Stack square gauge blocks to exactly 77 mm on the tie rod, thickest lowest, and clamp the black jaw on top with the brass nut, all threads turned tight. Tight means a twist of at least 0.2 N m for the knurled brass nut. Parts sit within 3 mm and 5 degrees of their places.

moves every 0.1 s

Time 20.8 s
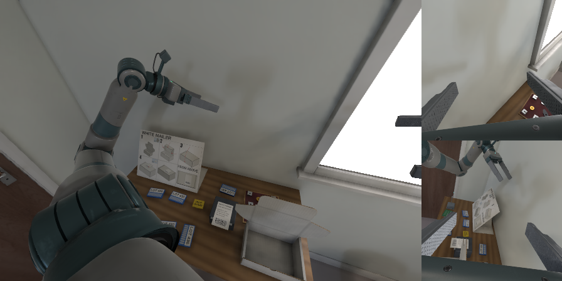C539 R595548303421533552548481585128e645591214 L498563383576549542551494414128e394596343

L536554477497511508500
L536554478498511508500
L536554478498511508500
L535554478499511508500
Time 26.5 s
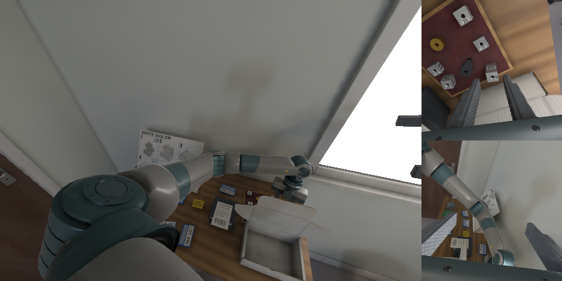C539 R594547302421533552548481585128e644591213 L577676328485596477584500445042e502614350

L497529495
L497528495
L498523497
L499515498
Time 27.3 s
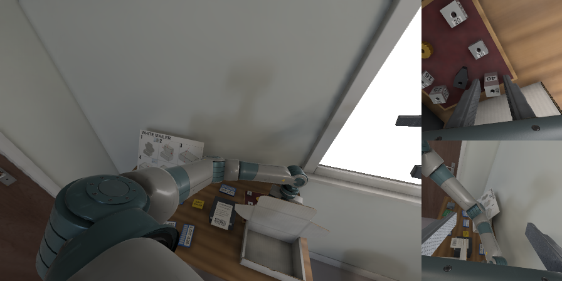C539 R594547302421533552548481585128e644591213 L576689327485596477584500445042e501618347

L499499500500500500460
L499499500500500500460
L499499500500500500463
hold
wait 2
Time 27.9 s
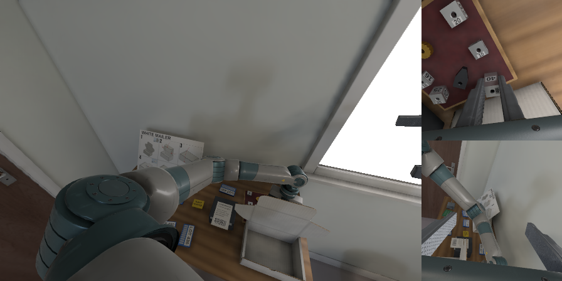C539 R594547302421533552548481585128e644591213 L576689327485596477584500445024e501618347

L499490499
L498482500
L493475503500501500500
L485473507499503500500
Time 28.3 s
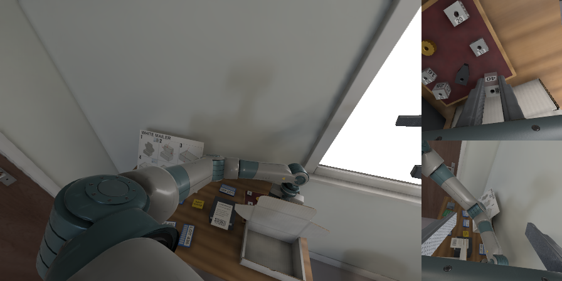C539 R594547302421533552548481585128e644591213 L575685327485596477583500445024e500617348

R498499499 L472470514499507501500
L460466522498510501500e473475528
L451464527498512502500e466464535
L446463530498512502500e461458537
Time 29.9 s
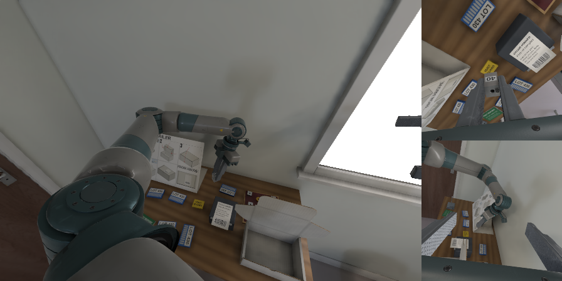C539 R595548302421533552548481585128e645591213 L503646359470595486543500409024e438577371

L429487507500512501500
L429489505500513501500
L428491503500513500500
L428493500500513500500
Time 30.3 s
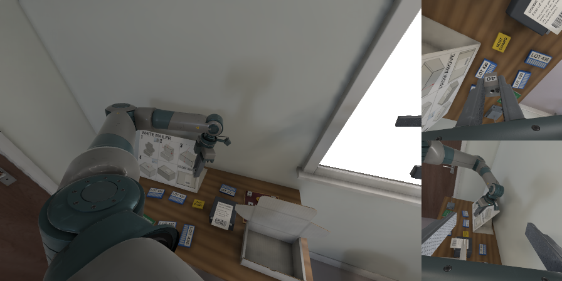C539 R595548302421533552548481585128e645591213 L480643361469595491529500404024e416570365

L428495498500512500500
L429496496500512500500
L429498495500512500500
L430499493500512500500
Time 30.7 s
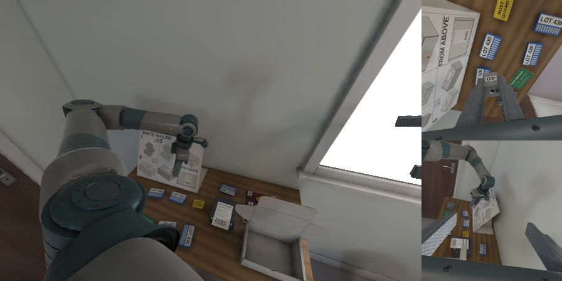C539 R595548302421533552548481585128e645591213 L456642361468595496514500401024e394561352

L429500491500512500500
L430501489500512499500
L430502487500513499500
L431504485500513499500e460464441
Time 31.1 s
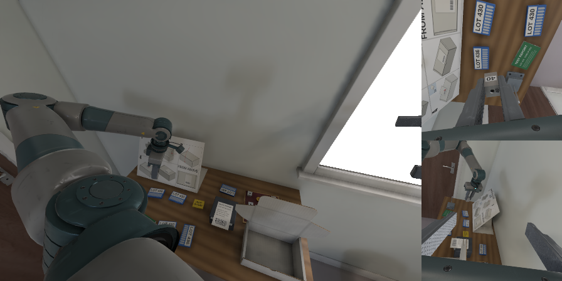C539 R595548302421533552548481585128e645591213 L432643358469595500500500400024e377549334

L432505483500512499500e465464440
L433508480500512499500e471466440
L435510475500512499500e477466442
L437512471500512499500e482469444
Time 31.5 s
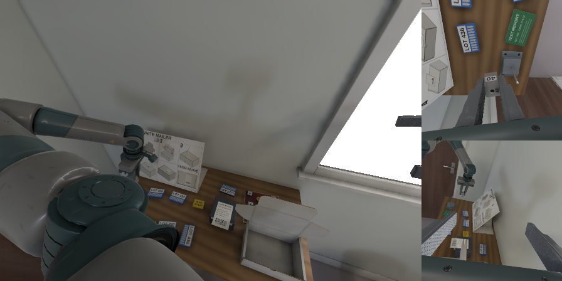C539 R595548303421533552548481585128e645591214 L409646352471595505485500401024e366536313

L443514468500512498500e487473449
L450515467499511498500e490478455
L463514471499508499500
L475510478500506499500
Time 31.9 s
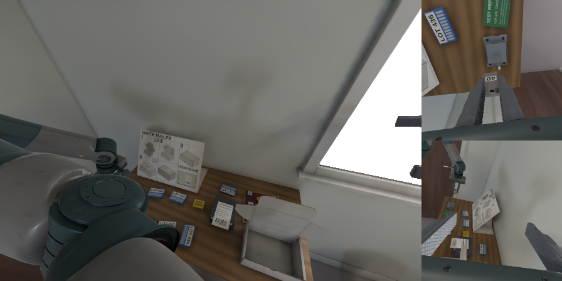C539 R595548303421533552548481585128e645591214 L392651343474596508472500404024e362528297

L487505487500503500500
hold
L499499497
hold
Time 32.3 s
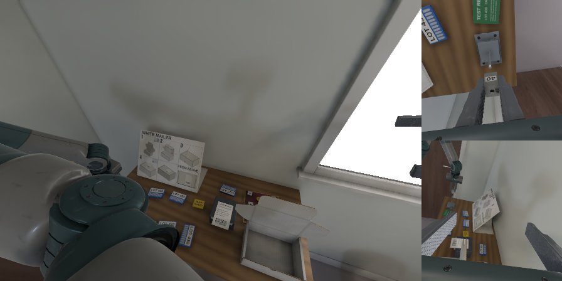C539 R595548303421533552548481585128e645591214 L388653339474596508470500405024e362527294

hold
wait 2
L501499498
L501499497
hold
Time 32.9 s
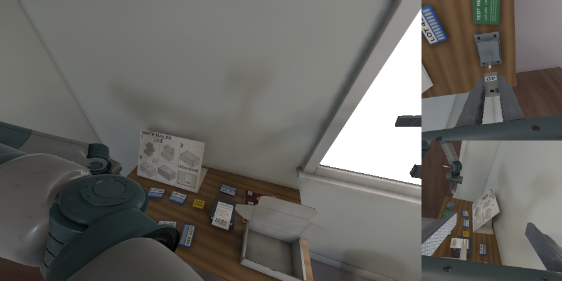C539 R595548303421533552548481585128e645591214 L389653339474596508470500405024e362527294

hold
hold
L501505499
L501513500
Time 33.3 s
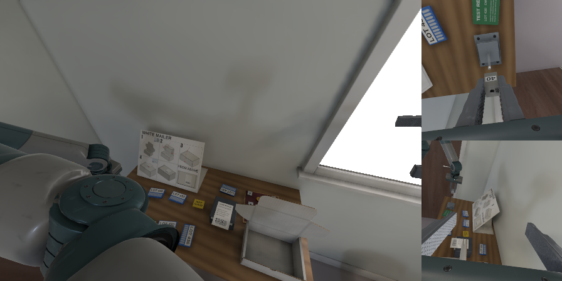C539 R595548303421533552548481585128e645591214 L389654339474596508470500405024e362527294

L501519500
L500521500500501500500
L500517500
L500513499
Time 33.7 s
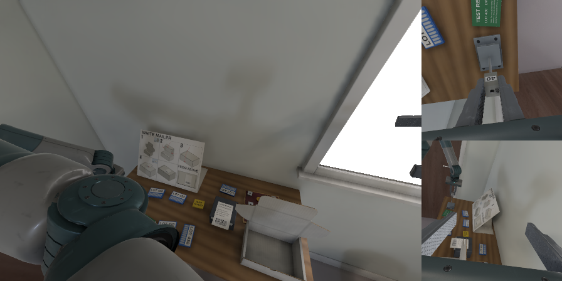C539 R595548303421533552548481585128e645591214 L389661339474596508469500405024e362532299

L501509499
L500509498
L500514498
L500522498e501518513
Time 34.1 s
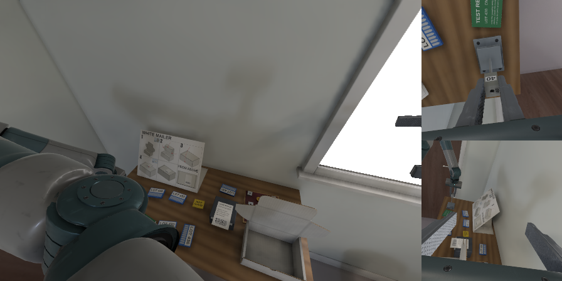C539 R595548303421533552548481585128e645591214 L389665340474596509469500405024e362535302

L500528498
L500532498
L500532498
L501531498
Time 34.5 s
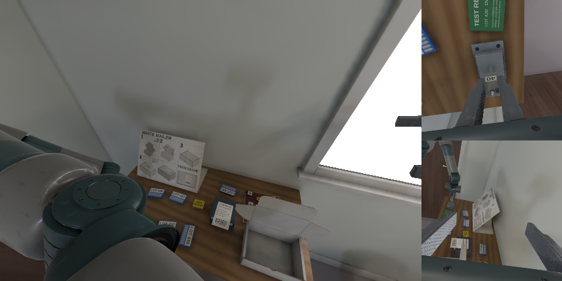C539 R595548303421533552548481585128e645591214 L389677340474596509469500405024e363542308

L501528498
L501525498
L500518498e505515513
L500512498500500500500
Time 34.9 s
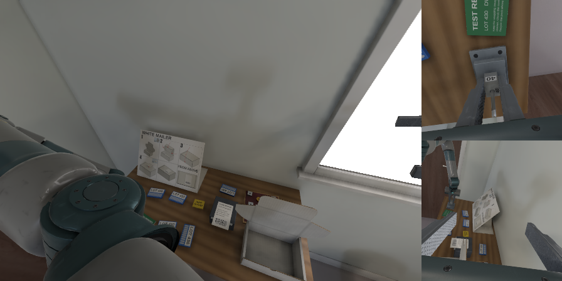C539 R595548303421533552548481585128e645591213 L389685339474596508469500405024e365548314

L500505498
hold
hold
hold
L500500498500500500518
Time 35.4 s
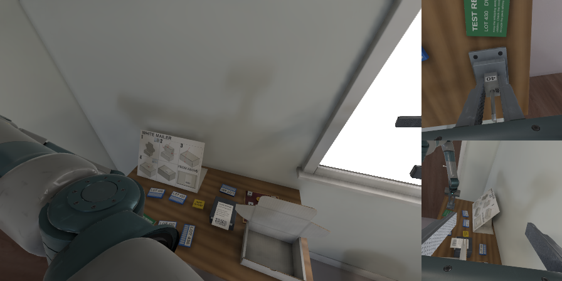C539 R595548303421533552548481585128e645591214 L389686340474596509469500405024e365550315

hold
hold
hold
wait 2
L500497499
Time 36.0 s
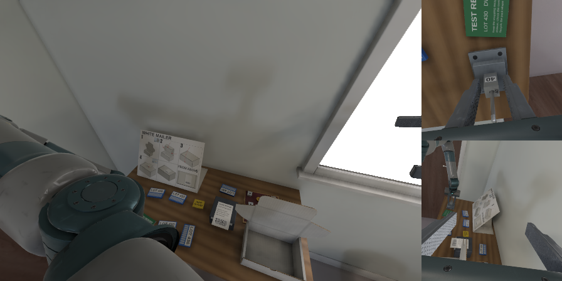C539 R595548303421533552548481585128e645591214 L389687339474596509469500405042e365550315

L500490499
L500480499
L500464498
L500451498
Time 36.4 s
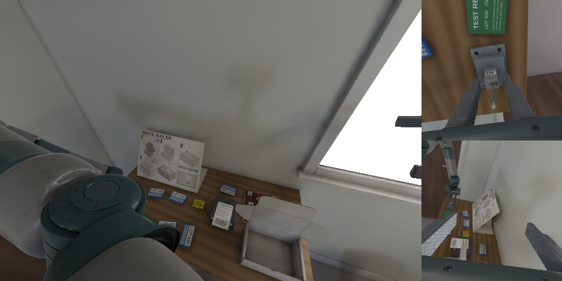C539 R595548303421533552548481585128e645591213 L389679339474596509469500405042e364546311

L500448498e492467468
L501453499e494473471
L509466501500498500500e498485486
L520478505500495500500e501497502
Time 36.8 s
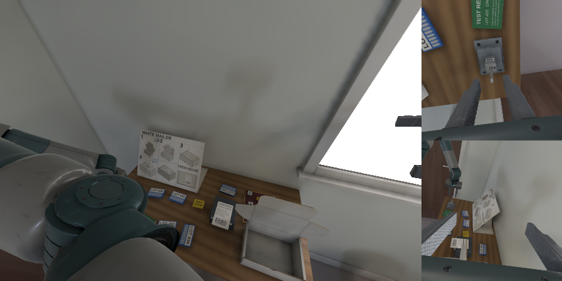C539 R595548303421533552548481585128e645591214 L390664340474596508470500405042e362536302

L537488509500491499500e506510522
L551492513500488499500e510523535
L562494515500486499500e515529547
L566494516500485499500e520534552
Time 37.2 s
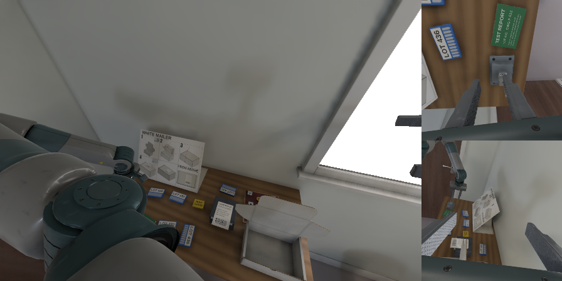C539 R595547303421533552548481585128e645591214 L407662345474596505484500401042e364541311

L568495516500485499500
L568495516500485499500
L569496515500485498500
L569496513500485498500
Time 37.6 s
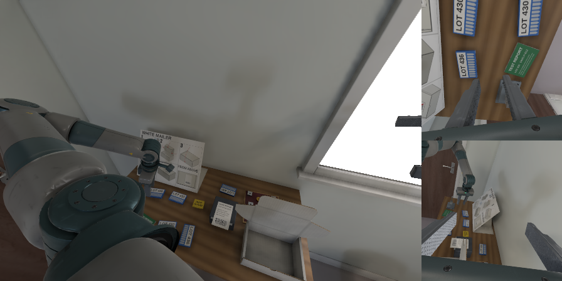C539 R595548303421533552549481585128e645591214 L430661350475597500502500400042e374552330

L570496511500485498500
L569496509500485499500
L570496507500484499500
L570496506501484499500
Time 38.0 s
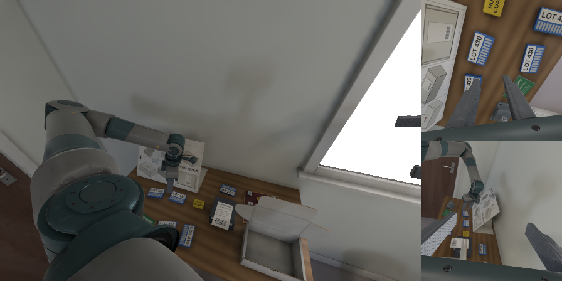C539 R595548303421533552548481585128e645591213 L453660354477597495520500402042e389560347

L571496504501484499500
L571496502501485499500e559516540
L571496500501485498500
L571496499501485498500
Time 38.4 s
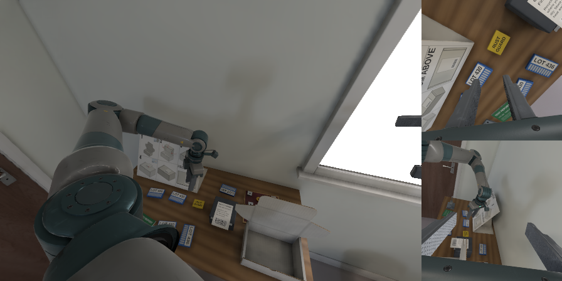C539 R595548302421533552548481585128e645591213 L477659355479597492537500407042e408566361

L571496497501485498500
L571497495500485498500
L571498494501485499500
L571500493501485499500e566510518
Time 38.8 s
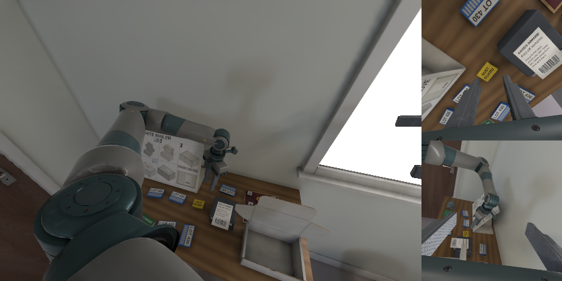C539 R595548302421533552548481585128e645591213 L501658354482598489553500415042e428571369

L570503491501485499500
L570506489501485498500
L568511485501485498500
L567516483501486498500
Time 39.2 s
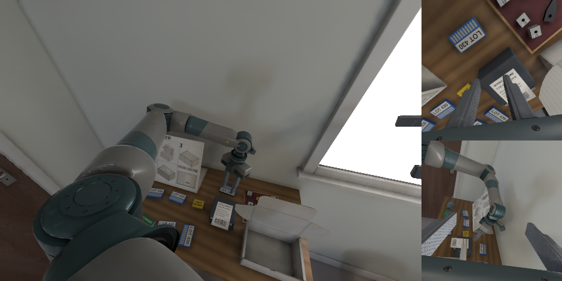C539 R595548302421533552548481585128e644591213 L524661351485598487567500426042e450575373

L564521480501486498500
L561526478502486498500
L554530476502486498500
L547531476502488498500e548523489
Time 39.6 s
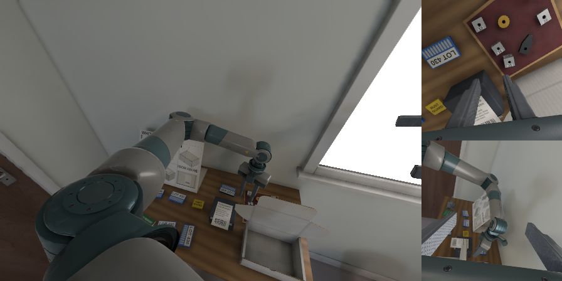C539 R594548302421533552548481585128e644591213 L542668345488598486577500437042e469583372

L534527480501490499500e536518490
L523520485501493499500
L511511492
L504505496
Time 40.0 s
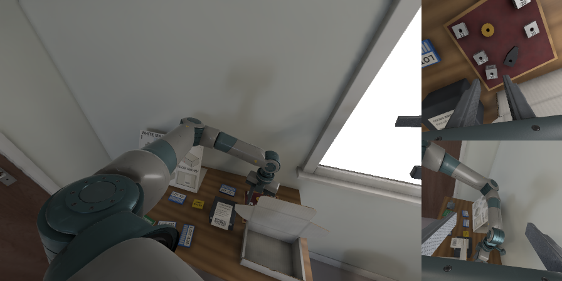C539 R594548302421533552548481585128e644591213 L552676339490598486583501444042e479588369

hold
hold
hold
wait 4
L498499500
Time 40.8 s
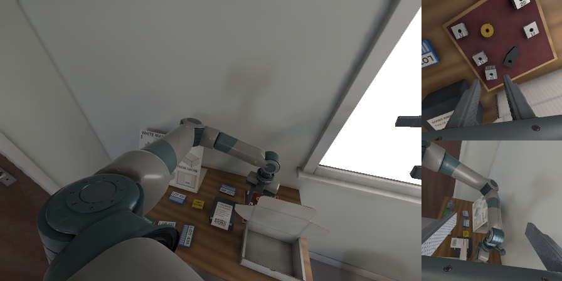C539 R594548302421533552548481585128e644591213 L553677339490599486583500444042e479588369

hold
hold
hold
L499506499
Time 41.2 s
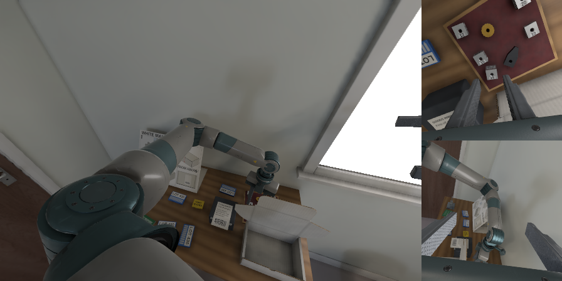C539 R594548302421533552548481585128e644591213 L552677339490599486583500444042e479588369

L499513498
L498523497
L498527497
L498526496
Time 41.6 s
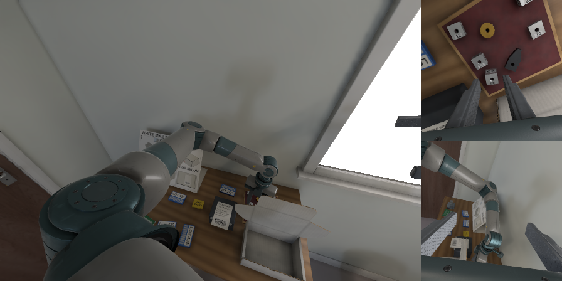C539 R594548302421533552548481585128e644591213 L552684339490598486583500444042e479592368

L498521497
L498514498
L498509499
hold
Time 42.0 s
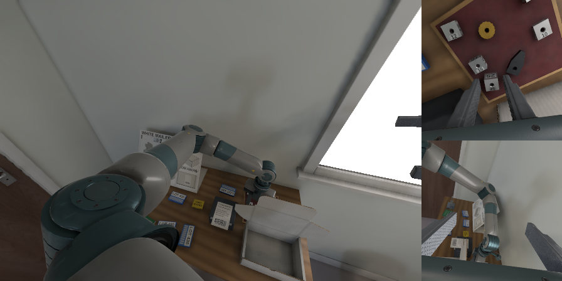C539 R594548302421533552548481585128e644591213 L552690338490598486583500444042e480595367

hold
hold
L499499499500500500460
L499499499500500500460
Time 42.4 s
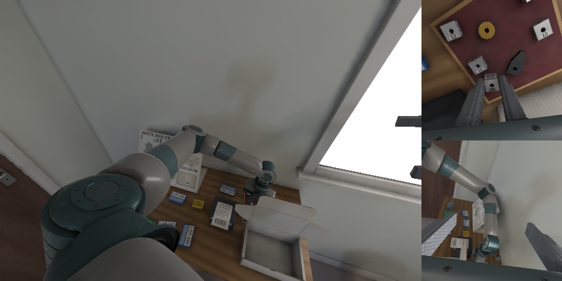C539 R594548302421533552548481585128e644591213 L552690338490598486583500444028e480595367

L499499499500500500473
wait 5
L500491500
L499482500
L495472504500502500500
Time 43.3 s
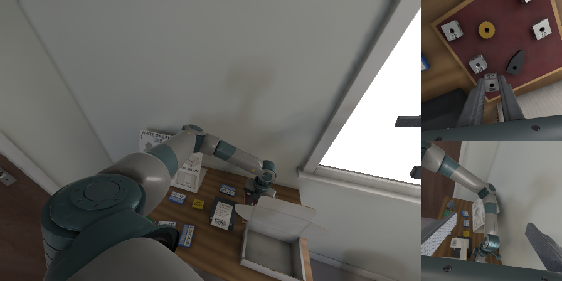C539 R594548302421533552548481585128e644591213 L552688338490599486583500444024e480594367

L488466509500505500500
L478461518500509500500
L471456526500511500500
L464453532499513500500
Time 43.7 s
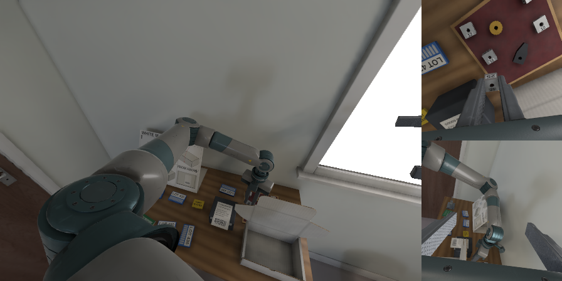C539 R594548302421533552548481585128e644591213 L546676343489599487578500438024e473587371

L461452534499514500500e461465512
L456455533499514501500
L451459530500514501500
L444465524500514501500
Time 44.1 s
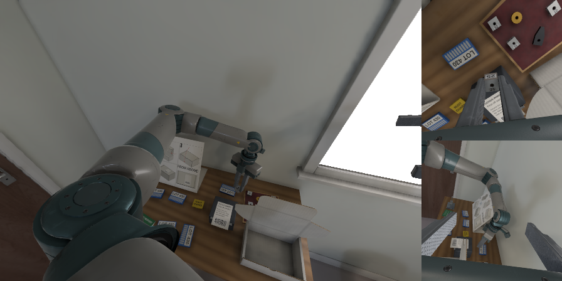C539 R594547302421533552548481585128e644591213 L534662353488599488569499427024e458575374

L439470518500515501500
L434476512500515501500
L432482508500514501500
L430487504500514501500
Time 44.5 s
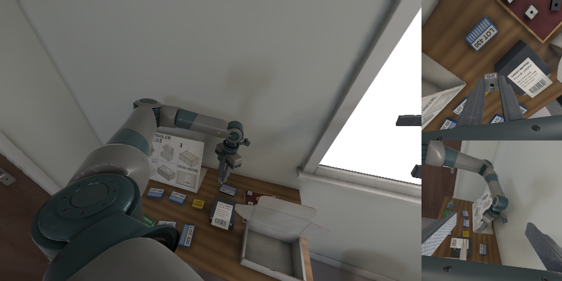C539 R595547302421533552548481585128e645591213 L511652360486599491553500415024e437569372

L430490501500514500500
L429492498500514501500
L429494496500514501500
L430497494500514501500
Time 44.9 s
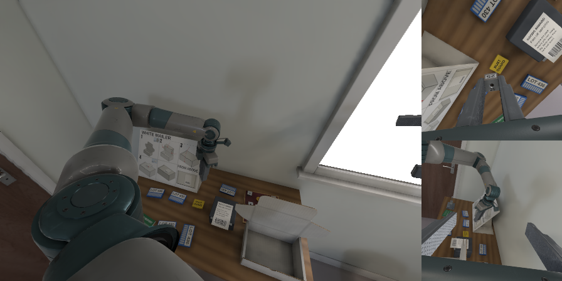C539 R595547302421533552548481585128e645591213 L488649360484599494539500408024e415565365

L430499493499514501500
L430500492499514500500
L430501491500514500500
L430502489500514500500
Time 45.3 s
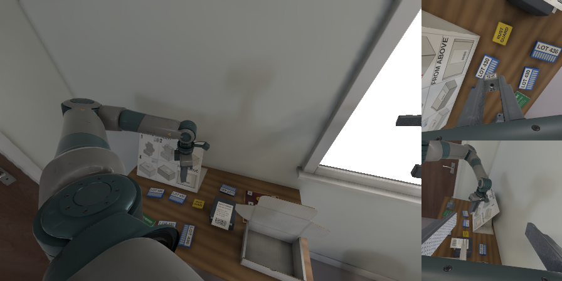C539 R595547302421533552548481585128e645591213 L464649358484599496523500403024e393561351

L431502488500514501500
Re499500501 L431502488500513501500e451483447
L431502488500513501500
L431503487500513500500
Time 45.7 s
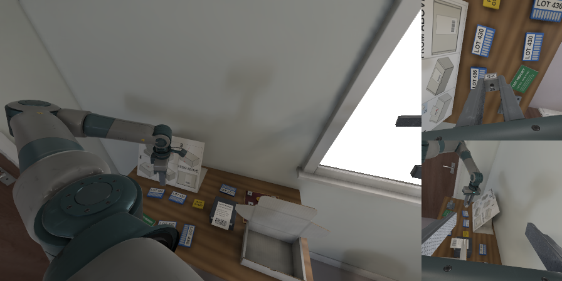C539 R595548302421533552548481585128e645591213 L441651355483599499507500400024e376555333

L431504485500514500500
L432504484500514500500
L432504483500514501500e471477438
L433505481500514501500
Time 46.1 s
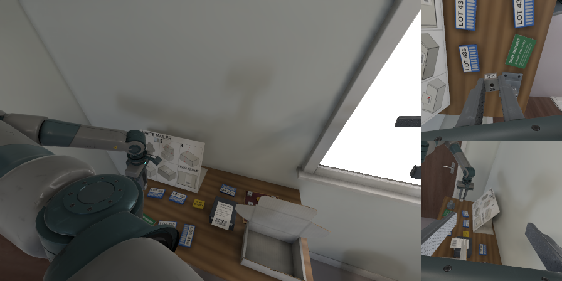C539 R595548303421533552548481585128e645591214 L421653351483599501493500400024e364547312

L434506480500514500500
L437507478500513500500
L443506477500512500500e491479453
L456505479500509501500e493484463
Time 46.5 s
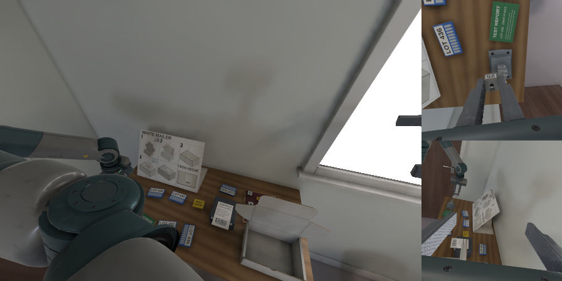C539 R595547303421533552548481585128e645591214 L397655344484599504475500403024e359538293

L470504484501507501500
L484502490
hold
L498499498
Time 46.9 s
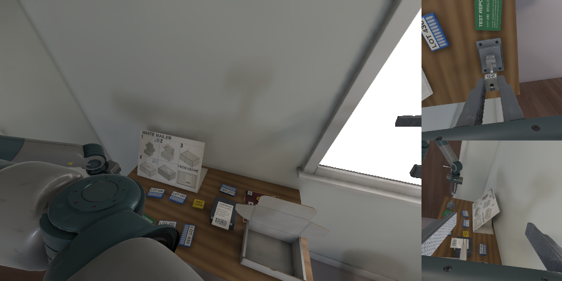C539 R595548303421533552548481585128e645591214 L389657340483598506469500405024e358536286

hold
hold
hold
hold
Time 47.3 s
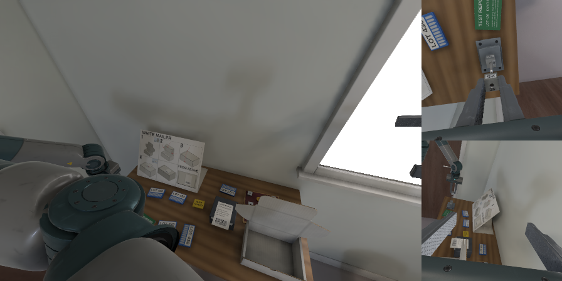C539 R595548303421533552548481585128e645591214 L389657340483598506469500405024e358536286

hold
L501499498
hold
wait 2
L500505498500500499500
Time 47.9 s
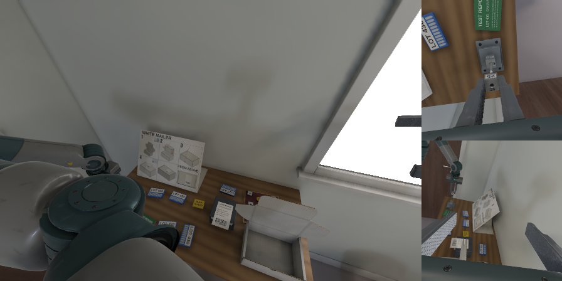C539 R595548303421533552548481585128e645591214 L389657340483598506469500405024e358536286

L500512498
L500515499
L500513499
L500511499
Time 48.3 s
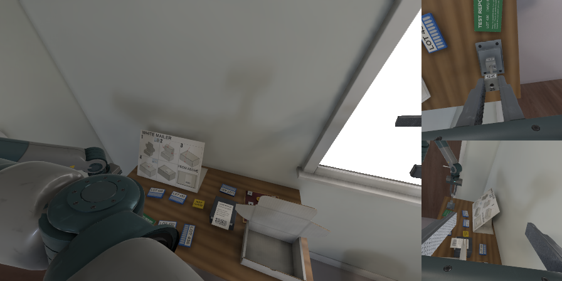C539 R595548303421533552548481585128e645591214 L389662340484599505469500405024e358538288

L500511498
L500517498e500513509
L500523498e500518511
L500528499
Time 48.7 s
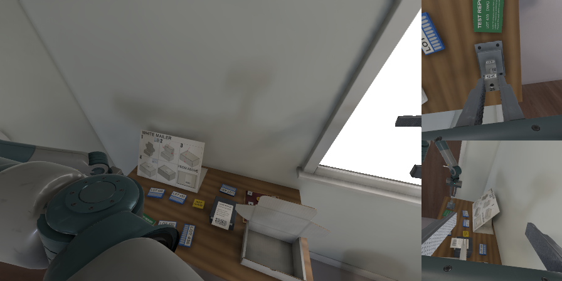C539 R595548303421533552548481585128e645591214 L389667340484599506469500405024e358542291

L500528499
L501522499
L501514498
L501507498
